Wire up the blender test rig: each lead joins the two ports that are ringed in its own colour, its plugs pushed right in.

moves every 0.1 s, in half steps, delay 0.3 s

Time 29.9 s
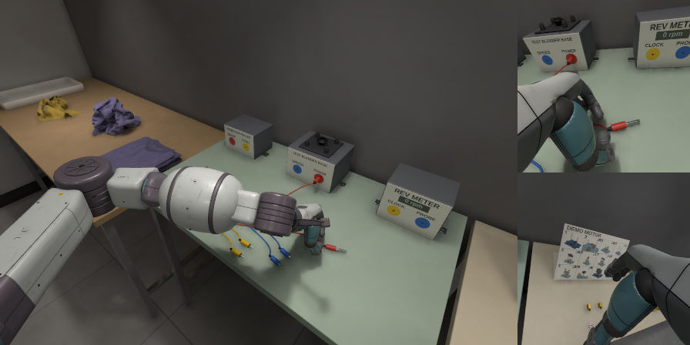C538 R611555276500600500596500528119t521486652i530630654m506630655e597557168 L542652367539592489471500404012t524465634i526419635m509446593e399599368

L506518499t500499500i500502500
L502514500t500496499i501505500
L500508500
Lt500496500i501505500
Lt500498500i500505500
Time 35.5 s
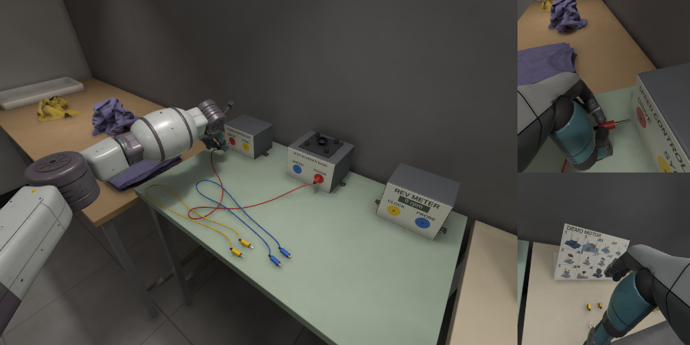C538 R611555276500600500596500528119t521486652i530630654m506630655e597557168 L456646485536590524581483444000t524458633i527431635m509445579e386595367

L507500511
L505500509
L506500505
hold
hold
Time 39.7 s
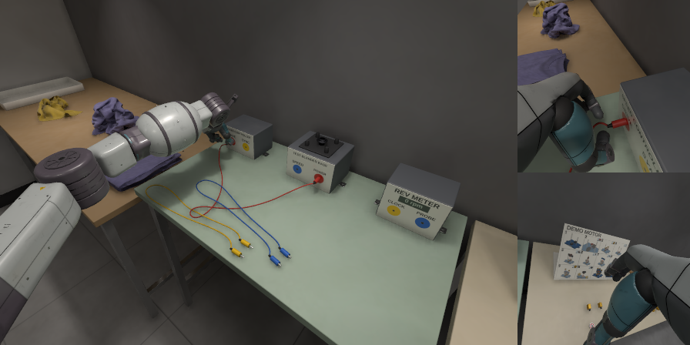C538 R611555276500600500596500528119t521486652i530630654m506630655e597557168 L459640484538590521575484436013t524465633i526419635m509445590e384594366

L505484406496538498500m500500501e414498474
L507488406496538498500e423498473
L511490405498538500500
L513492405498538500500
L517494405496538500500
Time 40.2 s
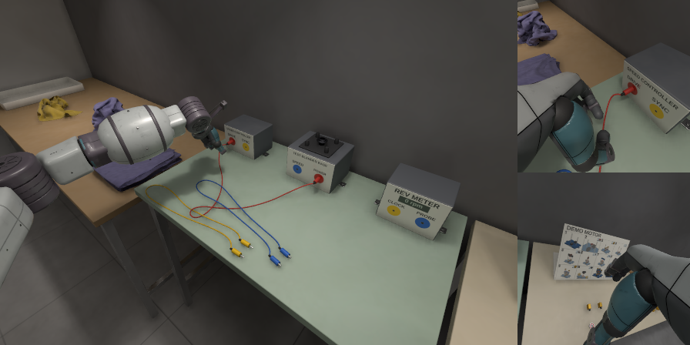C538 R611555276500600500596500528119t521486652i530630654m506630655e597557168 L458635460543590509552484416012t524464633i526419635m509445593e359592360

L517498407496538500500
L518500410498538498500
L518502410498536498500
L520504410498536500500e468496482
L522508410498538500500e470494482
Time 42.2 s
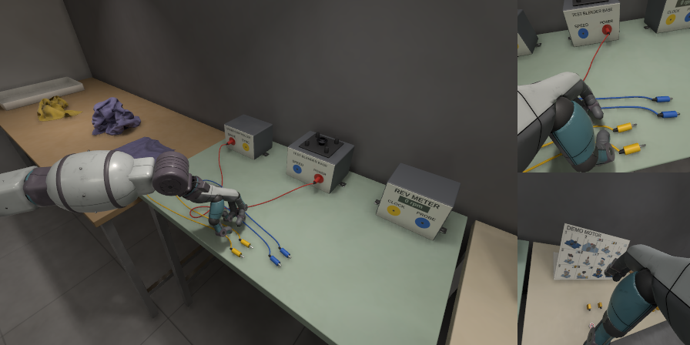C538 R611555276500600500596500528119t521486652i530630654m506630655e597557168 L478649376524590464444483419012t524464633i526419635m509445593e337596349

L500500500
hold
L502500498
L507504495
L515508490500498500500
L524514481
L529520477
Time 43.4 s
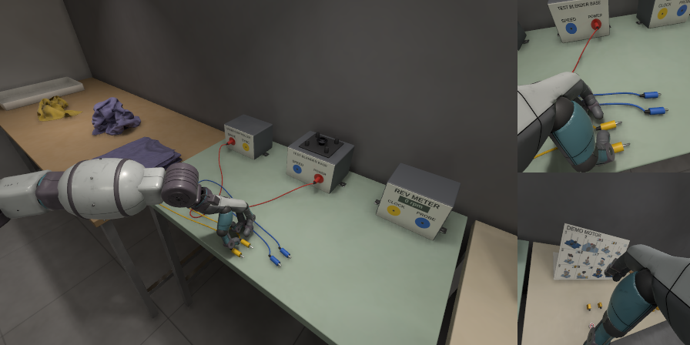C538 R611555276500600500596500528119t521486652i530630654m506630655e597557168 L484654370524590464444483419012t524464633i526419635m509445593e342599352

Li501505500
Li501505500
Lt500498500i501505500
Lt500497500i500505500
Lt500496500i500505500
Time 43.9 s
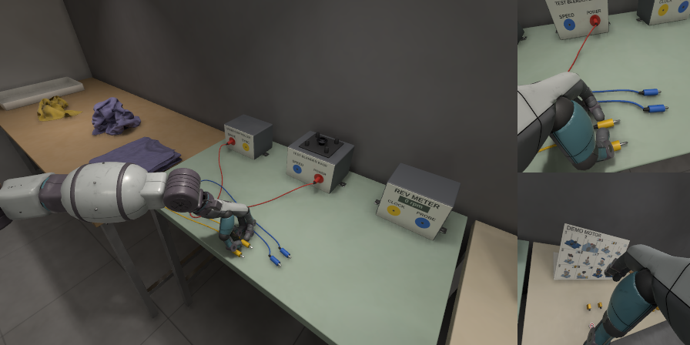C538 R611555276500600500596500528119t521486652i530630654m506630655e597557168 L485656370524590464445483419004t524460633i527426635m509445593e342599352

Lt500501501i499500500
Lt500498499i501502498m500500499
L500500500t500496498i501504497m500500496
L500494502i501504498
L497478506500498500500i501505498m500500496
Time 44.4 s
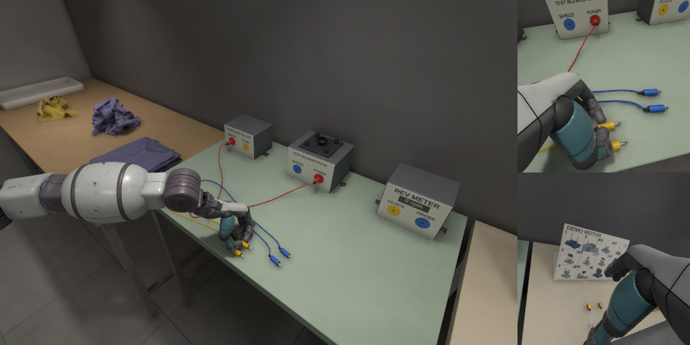C538 R611555276500600500596500528119t521486652i530630654m506630655e597557168 L485656370524590464445483419000t525458633i527430636m509445593e342599352

L497460512500492500500m500500496
L493448525500484500500i500504498m500500496
L489444539500476500500m500500496e494482497
L486448553500470500500m500500496e494480497
L485456563502468500500m500500496e498484500
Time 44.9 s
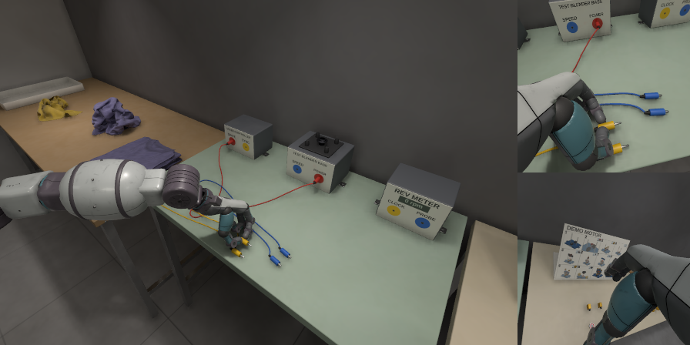C538 R611555276500600500596500528119t521486652i530630654m506630655e597557168 L484651372526590465448483417000t525458633i528430636m509445587e341598351

L482466570502466500500e506490503
L481474576500466502500m500499498
L483478581500466502500t500495498i501505497m500499498
L483484581502466500500t500494498i501506497
L482488583502464500500i501507497
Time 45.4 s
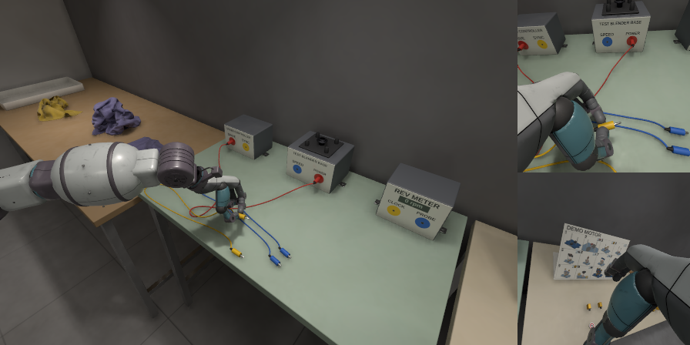C538 R611555276500600500596500528119t521486652i530630654m506630655e597557168 L481639387535590473472483406000t524458633i527430636m509445581e341594351

L480494584502462500500t501493497i502507496m500500499
L480498584502462502500t501492497i502508496e523494513
L482500585502464502500i502509496e528494515
L484502583502464502500e530496516
L484506583502464500500e532500516
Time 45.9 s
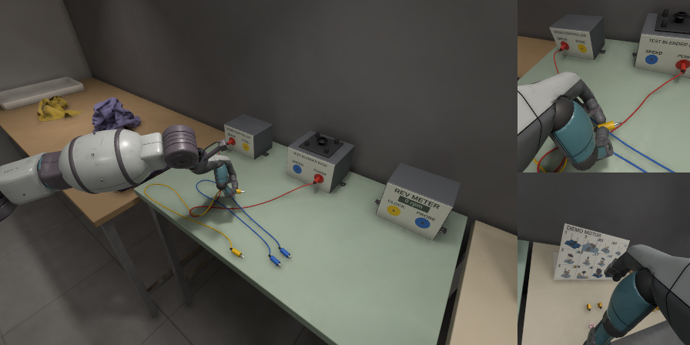C538 R611555276500600500596500528119t521486652i530630654m506630655e597557168 L476636409541590485503482402000t525458633i528430636m509444579e345594354

L487508581502464500500e534500516
L486514583502464502500e542502519
L490514585502464502500
L490516585502462500500
L492518584502464500500
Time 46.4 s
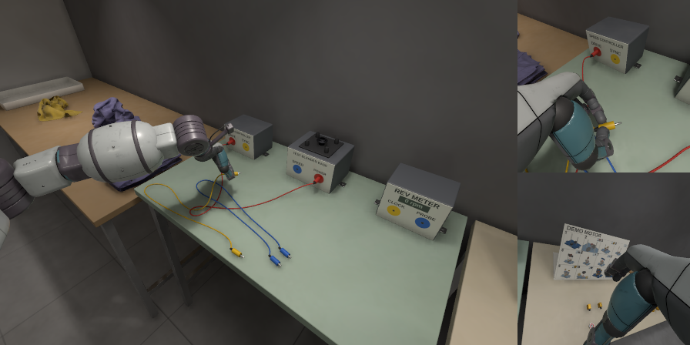C538 R611555276500600500596500528119t521486652i530630654m506630655e597557168 L472637431543590498533482407000t525458634i528431636m509444579e354593358

L495518580502464502500
L497518578502464502500
L501520577502466502500e572500520
L507522575502468500500e576500519
L510520570502470500500e579502517
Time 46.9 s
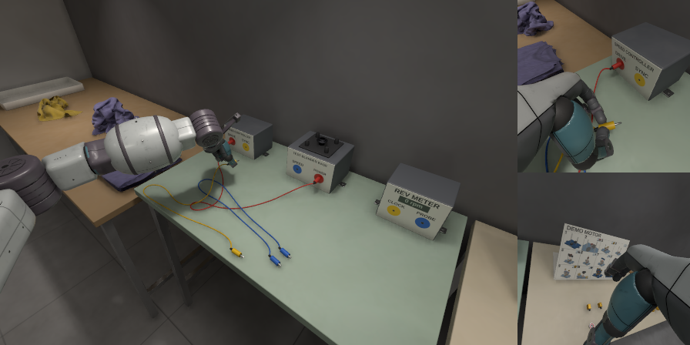C538 R611555276500600500596500528119t521486652i530630654m506630655e597557168 L469641453541590511561482423000t525458634i528431636m509444579e369595363

L513518558502476502500
L515514546504482502500
L515508530504488500500
L510506517502494500500
Lt500494497i500506496
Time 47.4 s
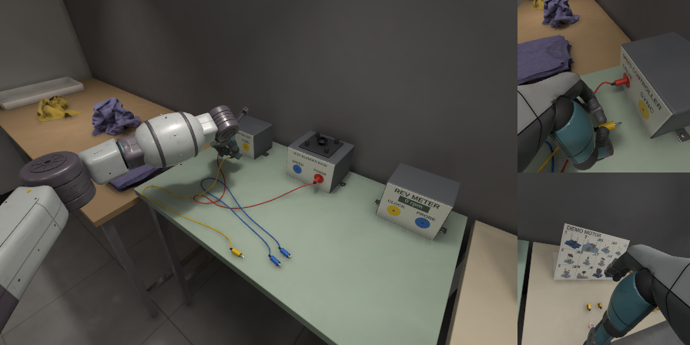C538 R611555276500600500596500528119t521486652i530630654m506630655e597557168 L471646470537591521578482440000t525458634i528431636m509444579e387596367

Lt500496498i500504497
L500500500m500500501
hold
hold
L504498504500502500500
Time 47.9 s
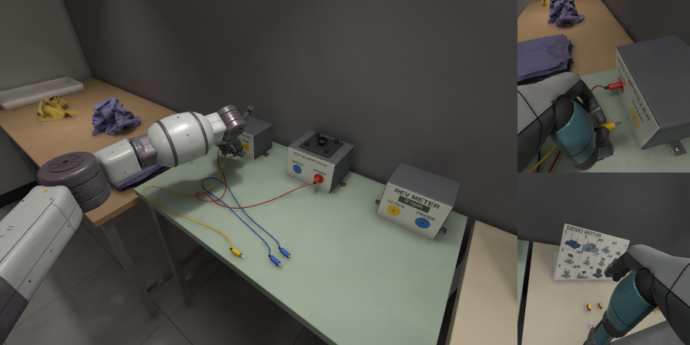C538 R611555276500600500596500528119t521486652i530630654m506630655e597557168 L473647474536590523581483443000t525458634i527431636m509444579e391596367

L505496509500504500500
L508494515502506500500
L510492519502508498500
L510494517
L508498515
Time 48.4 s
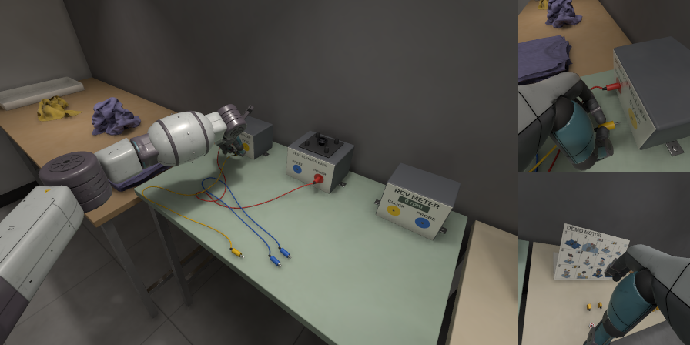C538 R611555276500600500596500528119t521486652i530630654m506630655e597557168 L474646476536590523579483441000t525458633i527431636m509444580e392596367

L509500511
L509500509
L507498507
L505498507
hold
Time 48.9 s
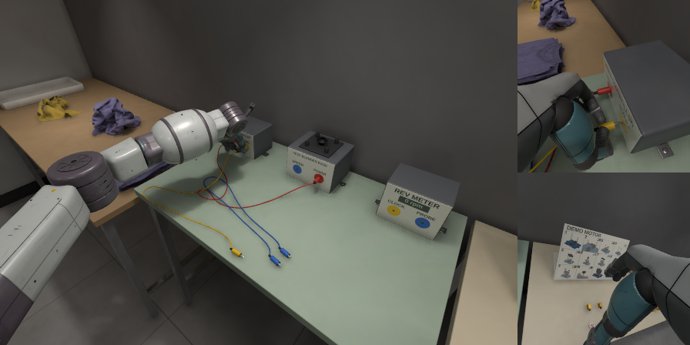C538 R611555276500600500596500528119t521486652i530630654m506630655e597557168 L476645479538590522578483439000t525458633i527431636m509444580e396596368

hold
L500500500500502500500
hold
hold
L502502500t500495498i501505497m500501501
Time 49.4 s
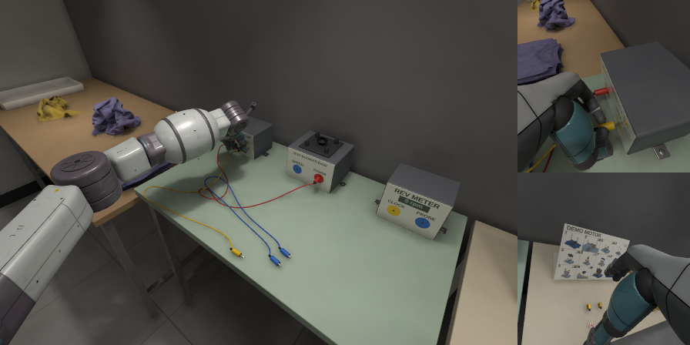C538 R611555276500600500596500528119t521486652i530630654m506630655e597557168 L477645480538590522577483439000t524458633i527431636m509444580e398596368

L502502502t501491496i502508495m500501502
L504500502t501489495i502511494m500500501
L504500504m500499499
L506500505t502486494i503513493
L507502505t502484492i503515491m500500498
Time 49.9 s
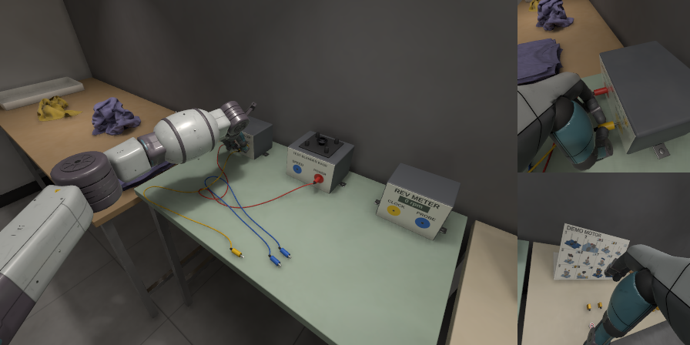C538 R611555276500600500596500528119t521486652i530630654m506630655e597557168 L477645480538590522577483439000t524458633i527431636m509445581e398596368

L509502505t502482491i503517489
L511500505t503481490i501520487m500500499
L511500505t505479488i501521485
L511500507t506478487i504523484e516492500
L513502508
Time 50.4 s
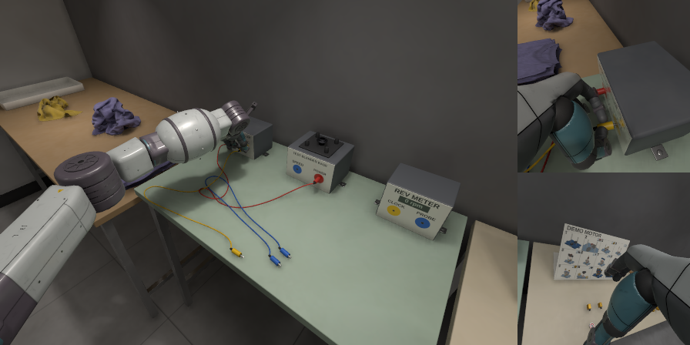C538 R611555276500600500596500528119t521486652i530630654m506630655e597557168 L478645481538590522577483439000t522457633i528430637m509445579e400596368

L513500508t506478488
L515500508
L515498508
hold
hold
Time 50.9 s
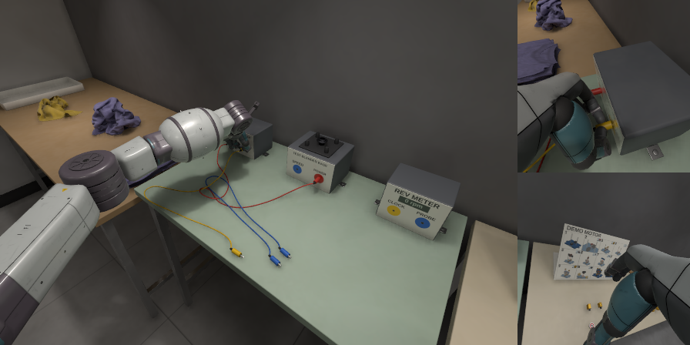C538 R611555276500600500596500528119t521486652i530630654m506630655e597557168 L479646482537590522577483439000t522456633i527430637m509444579e403595368

hold
L502498502t503489494i503512493
L494496497t501500500i500501500
L494496497t500501500i500499500
hold
L498498500t499501500i499499500
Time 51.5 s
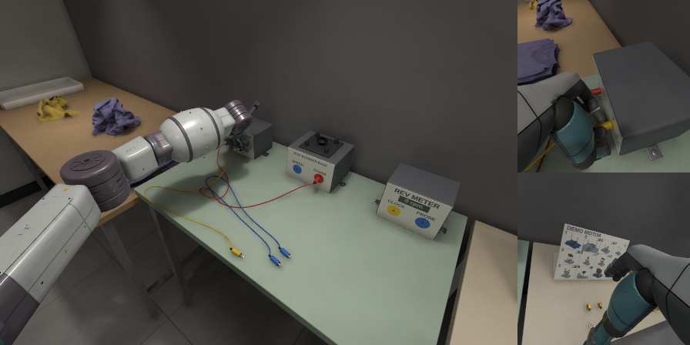C538 R611555276500600500596500528119t521486652i530630654m506630655e597557168 L479645482538590522577483439000t522457633i528430637m509444579e402596368

L498498500t499502500i499499500
L498496500t500505500i499495500m500500501
L496490498t501508500i499491499m500501506
L488482484500504500500t502507500i499491498m500502509
L478474467500508500500t502503500m500502509
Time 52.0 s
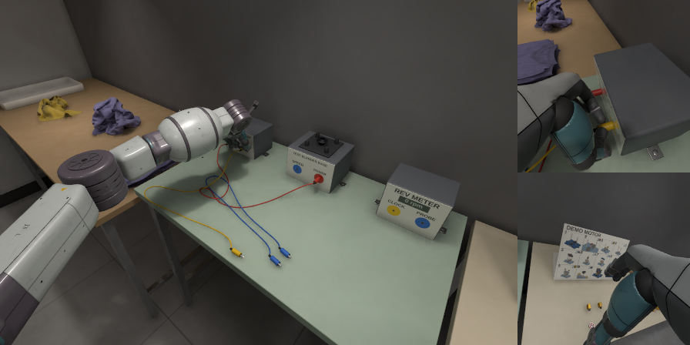C538 R611555276500600500596500528119t521486652i530630654m506630655e597557168 L479645482538590522577483439002t522458633i527428637m509444579e401595368

L468472446500518500500t501500500i500498499m499500507
L466472428500526500500m499499505e389488487
L469478416498532500500e385490481
L478480411498536500500m500500502e394492478
L484486410498538500500
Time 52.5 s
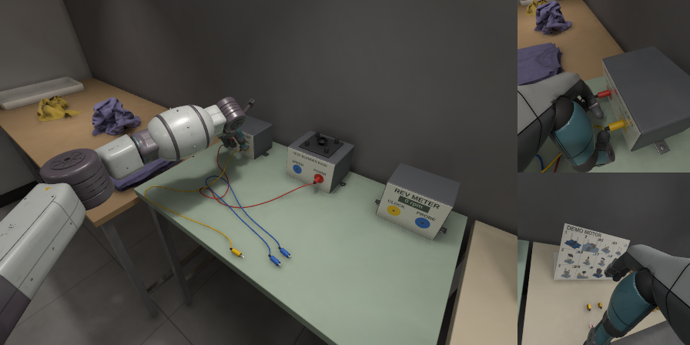C538 R611555276500600500596500528119t521486652i530630654m506630655e597557168 L474639474539590520572484432012t524465633i526419635m509446590e384594366

L486488408496538500500
L490488408496538500500
L493490405496538500500
L495496401498538500500e433498472
L498498399498540500500e435496470
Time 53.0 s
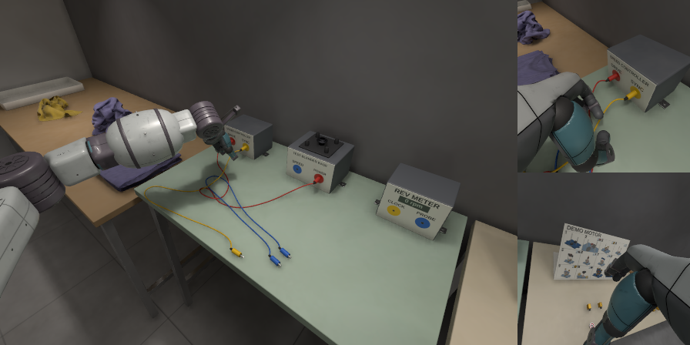C538 R611555276500600500596500528119t521486652i530630654m506630655e597557168 L469635451543590507548484414012t524465633i526419635m508446592e360593360

L500500399498540500500e441498471
L502502398496540500500e447500472
L502506398496540500500
L503508400496542500500
L503514402498540500500
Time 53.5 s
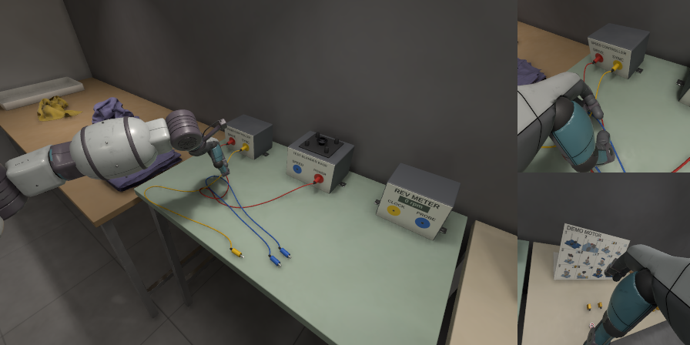C538 R611555276500600500596500528119t521486652i530630654m506630655e597557168 L468634425542590493517484403012t524465633i526419635m508446592e344593353

L505514404498540498500
L507518404498538498500
L507520406496538500500
L509524408496538500500
L508526412498536500500
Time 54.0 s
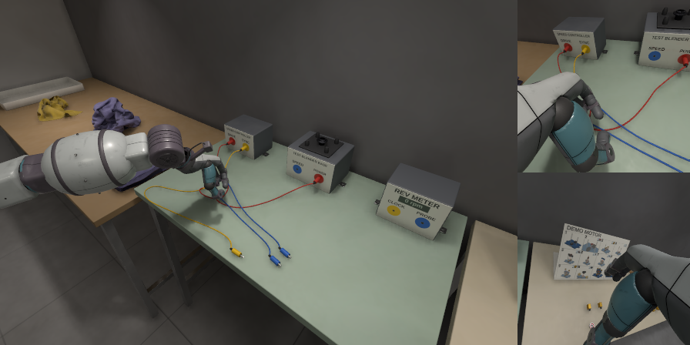C538 R611555276500600500596500528119t521486652i530630654m506630655e597557168 L469636399537590479483484403012t524465633i526419635m508446592e334594347

L512532415498536500500
L513534421498534500500
L511536437498528500500
L509532455498520500500e498500500
L507524473
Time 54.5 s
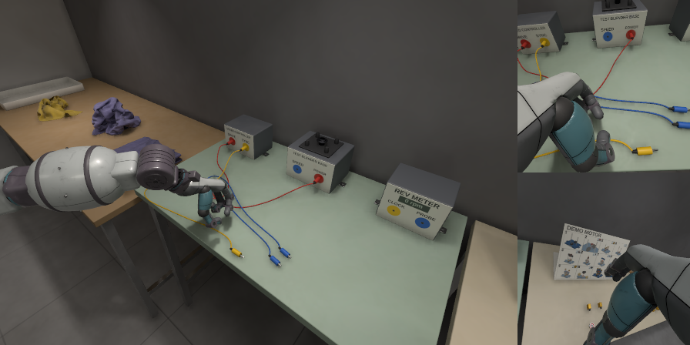C538 R611555276500600500596500528119t521486652i530630654m506630655e597557168 L471643376528590468454484413012t524465633i526419635m508446592e330596344

L506514487498504500500
L503508494
hold
hold
hold
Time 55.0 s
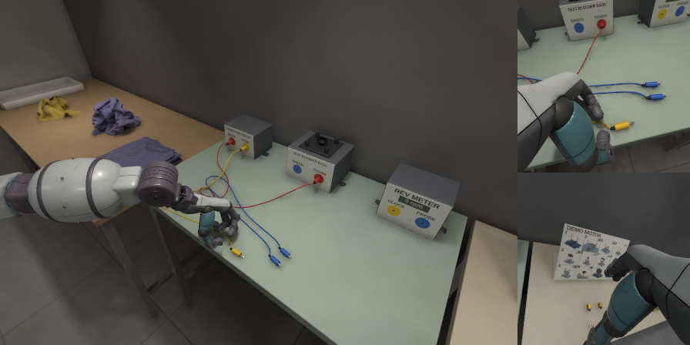C538 R611555276500600500596500528119t521486652i530630654m506630655e597557168 L473649367524590464444483419012t524465633i526419635m508446592e331596345

L507504495
L516508488
L524516481
L527520477
L520524480
L511524489t500499500i500502500
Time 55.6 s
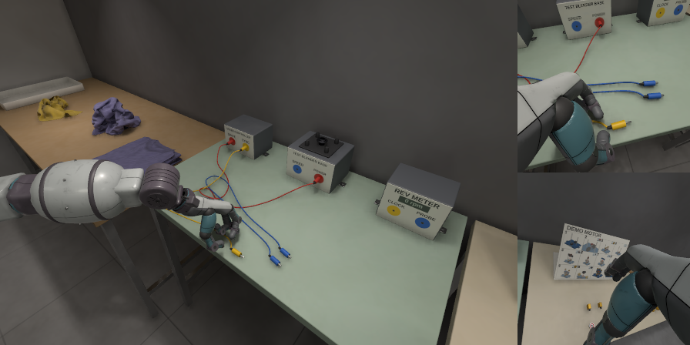C538 R611555276500600500596500528119t521486652i530630654m506630655e597557168 L475651365524590464444483419012t524465633i526419635m508446592e333597346

L504520496t500496500i500505500
L502512500
Li500505500
L500502500t500498500i500505500
hold
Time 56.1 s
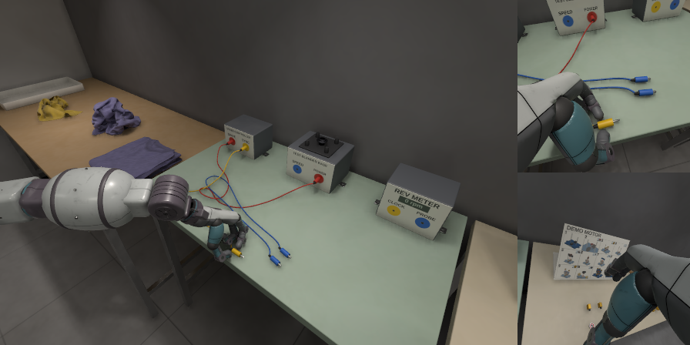C538 R611555276500600500596500528119t521486652i530630654m506630655e597557168 L479656362524590464444482419008t524463633i526422635m508446592e335598348

Lt500497500i500505500
Lt500497500i500505500
Lt500496500
Lt500500499i500501500
L500498500t501498498i501502498m500500499
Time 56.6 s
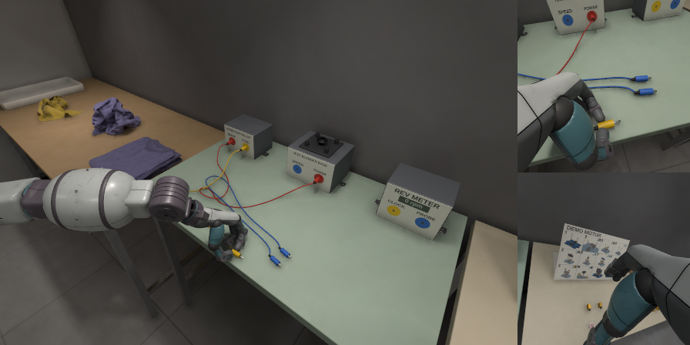C538 R611555276500600500596500528119t521486652i530630654m506630655e597557168 L479656362524590464444483419002t524459633i527428635m508446592e335598348

L500492500500498500500t501495497i501505497m500500496
L506474501500496500500t501493497i501506496
L516458502500492500500m500500496
L532444502500482500500i501506497m500500496e530484520
L548442502498474502500t500496499i501504498m500500496e551482532
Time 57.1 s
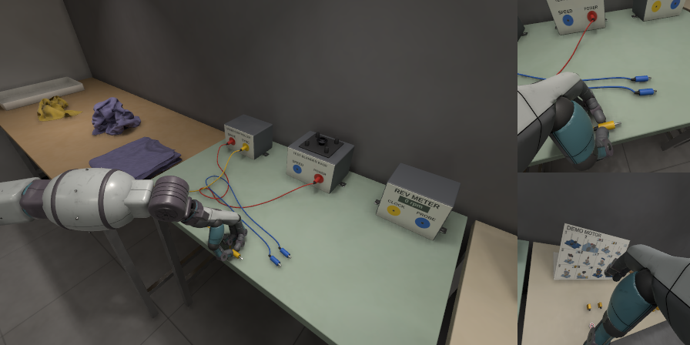C538 R611555276500600500596500528119t521486652i530630654m506630655e597557168 L479655362524590464445482419000t524458633i527430635m508446590e335598348

L564446501498470504500t500497499m500500496e572484542
L574458502498468504500t500496499m500500496e589490547
L584464506498466502500t501495498i501505497m500500496e601488546
L586474504498464502500t501494498i501506497m500500496e610488545
L588480502498464502500i501507497m500499497e614490541
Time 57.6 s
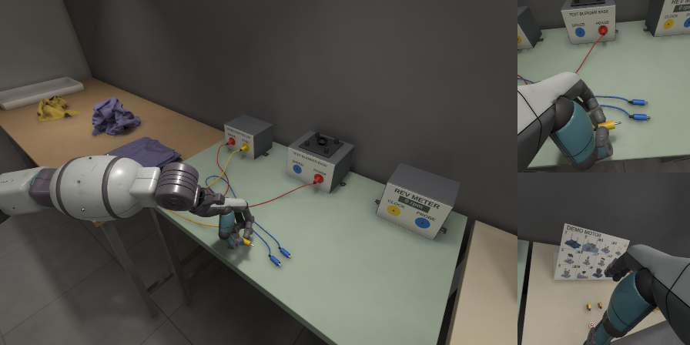C538 R611555276500600500596500528119t521486652i530630654m506630655e597557168 L490642363530590468461480410000t524458633i527430635m508446584e350595356

L590486502498464502500t501493497i501508496e619492536
L592490505498464502500e619492530
L594494505498464502500t501492497e620490524
L592498505498464500500e623492516
L592498505498464500500e620494510
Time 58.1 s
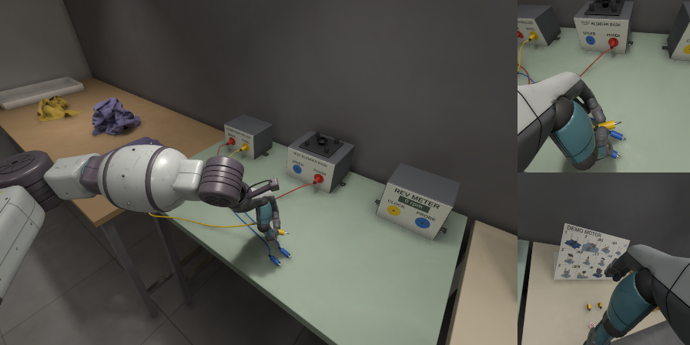C538 R611555276500600500596500528119t521486652i530630654m506630655e597557168 L513636364538589475492477403000t524457633i527430636m508445579e378592365

L588504506498466500500e616496503
L588504506498466500500
L586508506498466500500
L588510506498466500500
L590514508498464498500e615502481
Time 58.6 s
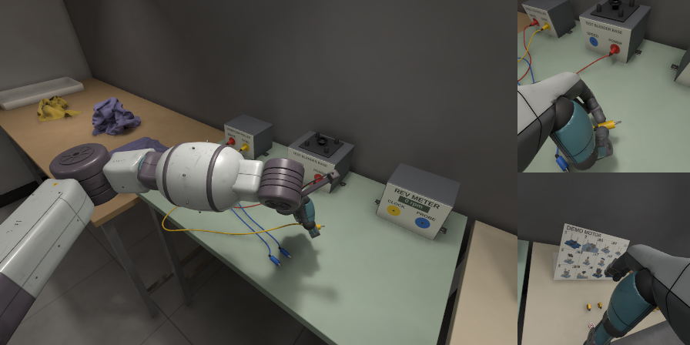C538 R611555276500600500596500528119t521486652i530630654m506630655e597557168 L536636366544589485522474406000t524457633i527430636m508445579e409591367

L591514511498464498500e611502477
L591516512498464498500e610504470
L589518512498466498500e607510466
L587518516498466498500e605508460
L583522518498466498500e604512456
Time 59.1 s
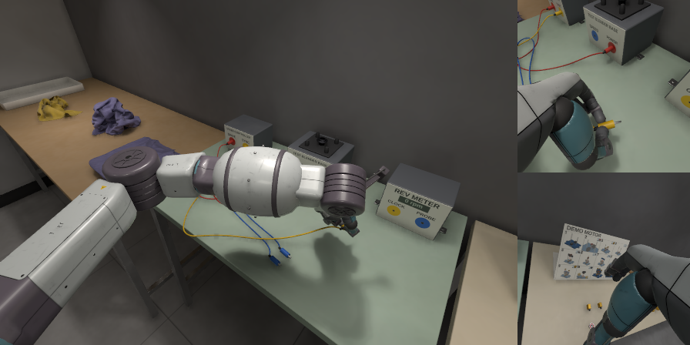C538 R611555276500600500596500528119t521486652i530630654m506630655e597557168 L559639369547588497549470418000t524457633i527430636m508445579e438592362

L578520521498466498500e598510451
L570524522498470498500e592512450
L560518525500476496500e573506456
L545514525500482496500
L528508521502490498500
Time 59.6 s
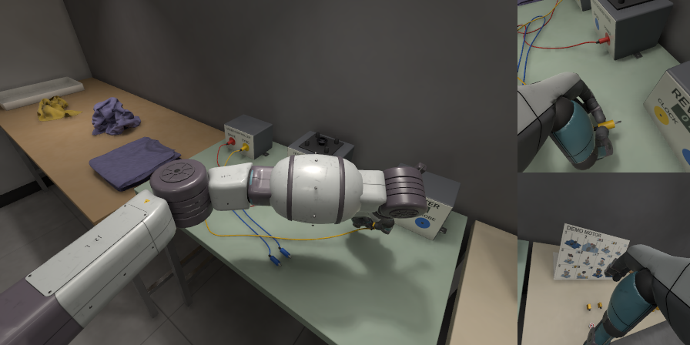C538 R611555276500600500596500528119t521486652i530630654m506630655e597557168 L580644373547588508571467438000t524457633i527430636m508445579e464594350

L515504514502496498500
L505502509
Lt500496499i501507497m500499499
L500500500500500500500t500498499i501505497
Lm500500501
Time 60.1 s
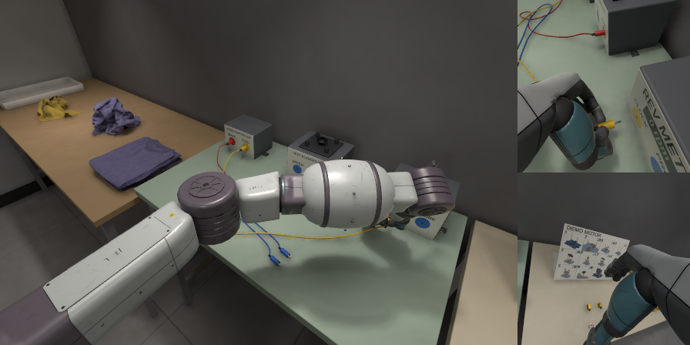C538 R611555276500600500596500528119t521486652i530630654m506630655e597557168 L589646378548587514577466446000t524457633i527430636m508445579e472595344

Lt500497499
hold
hold
L502498504
L505498511
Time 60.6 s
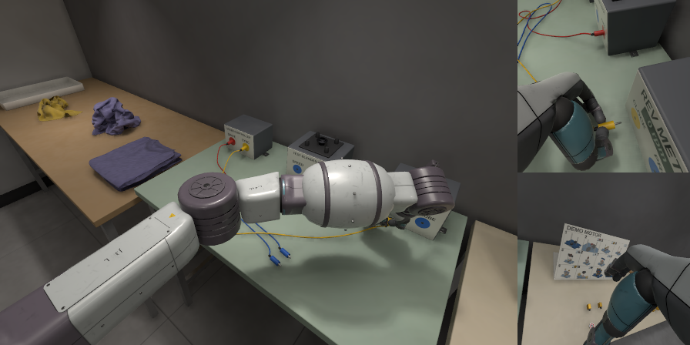C538 R611555276500600500596500528119t521486652i530630654m506630655e597557168 L589646378548587514577466446000t524458633i527430635m508444580e473595344

L510498515
L512498519
L512498517
L508498515
L509498511
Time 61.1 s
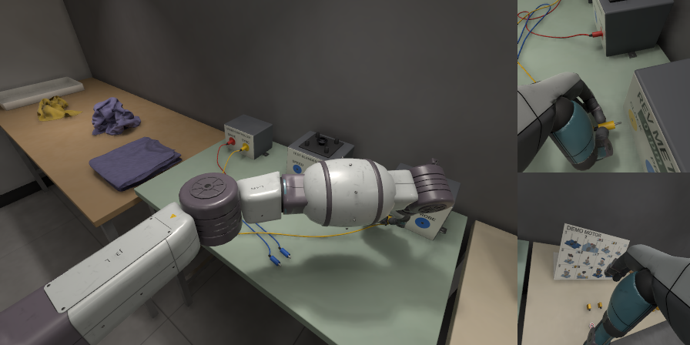C538 R611555276500600500596500528119t521486652i530630654m506630655e597557168 L591646381548587513577466446000t524458633i527430635m508444580e475595343

L509498511
L507500509
L505500507
hold
hold
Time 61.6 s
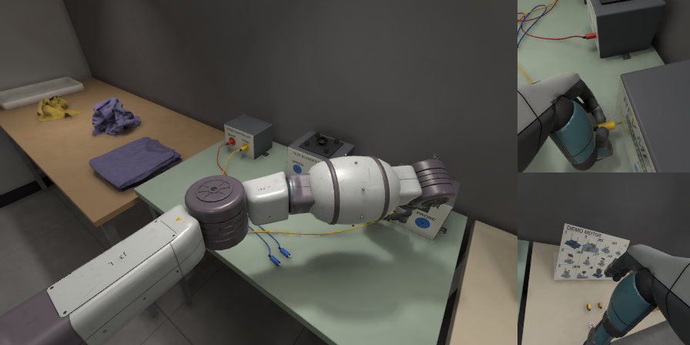C538 R611555276500600500596500528119t521486652i530630654m506630655e597557168 L593646384548587513577466446000t524458633i527430635m508444580e478595340

Lt501496499i501505497
Lt501495499i501506497
Lt502492497i502508495
L502502502t502486494i503513492m500500501
L504502504t503479489i504520487
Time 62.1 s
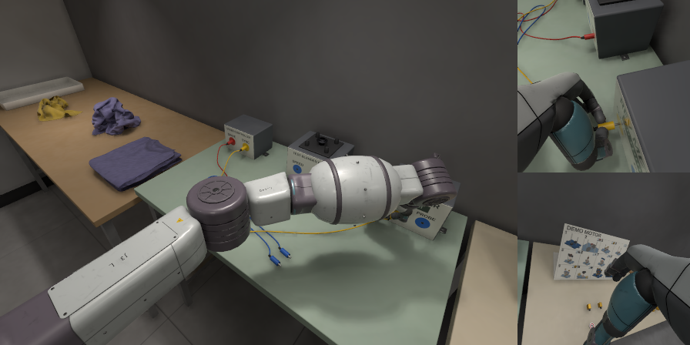C538 R611555276500600500596500528119t521486652i530630654m506630655e597557168 L593646385548587514577466446000t523458633i527430635m508444580e478595340

Lt504478488i504521485m501500500
L506500505i503522485m500500499
L505500507
L507502509500500500500m500500499
L507502509m500500499
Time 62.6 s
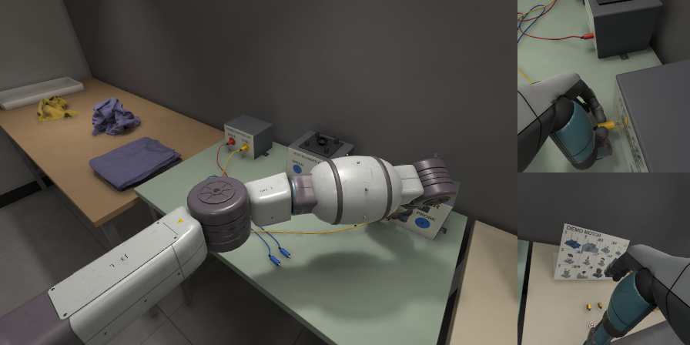C538 R611555276500600500596500528119t521486652i530630654m506630655e597557168 L594646385548587514577466446000t523457633i528430636m509444580e478595340

L507502509
L509502511
L513502514
L512502516
L513502514
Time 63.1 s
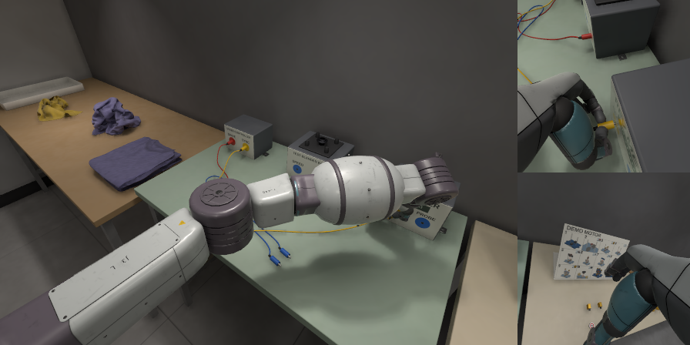C538 R611554276500600500596500528119t521486652i530630654m506630655e597557168 L595646386548587513577466446000t523457633i527430636m509444579e480595338

L512502516
L514502516
L514502516
hold
hold
